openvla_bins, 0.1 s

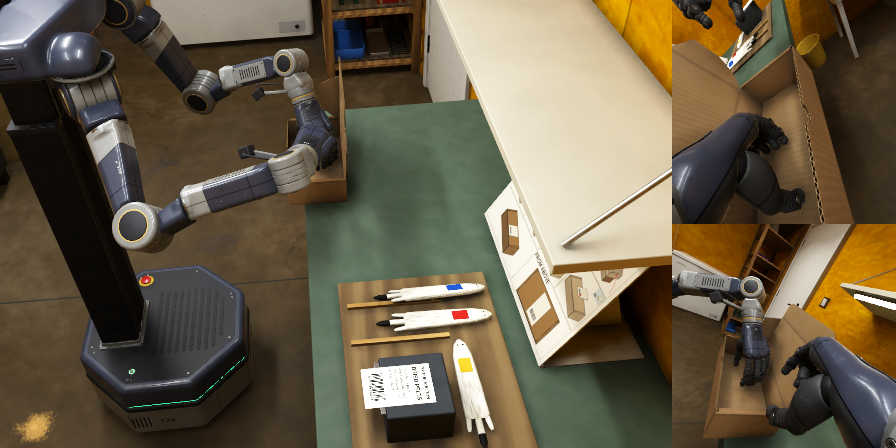R -57 -147 1474, 4 28 96, 30 -92 25, 28, tips 15 17 124, 15 77 125, 6 43 74, -10 41 66, -21 39 60. L -54 -168 1707, 14 73 67, -35 -60 72, 62, tips 14 -8 124, 21 -85 125, 4 -85 125, -12 -86 121, -28 -88 109. Base. Camera 1870, -5 -74 -67

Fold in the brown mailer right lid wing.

130 126 123 140 132 135 86 128 127 128 128 130 128 128 128 128 128 128 128 128 128 128 128 128 128 128 128 128 164 128 128 128 128 128 128 128 128 128 128 128 128 128 128 128 128 128 128
